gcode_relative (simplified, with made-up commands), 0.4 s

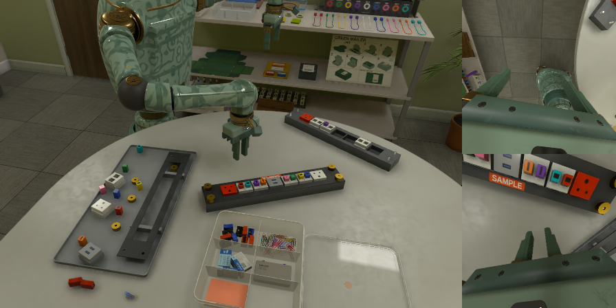R 555 -300 89, 0 -1 -100, -39 -92 0, 24. L 435 293 234, 0 0 -100, 0 -100 0, 110. Base. Camera 897 -1121 763, -33 72 -61, 91 42 1

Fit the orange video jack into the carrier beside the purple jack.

T1 G91 G1 X-56.5 Y-96.7 Z-2.9 A0.1 B-0.1 C8.1 S23.9
